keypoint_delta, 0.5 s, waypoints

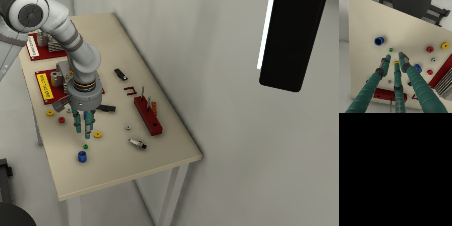R -145 893 781, 0 100 1, -100 -1 9, 29. Base. Camera 1808, 10 70 71, 99 -15 0

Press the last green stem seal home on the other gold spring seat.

R502529480502499500502499500 B500500500
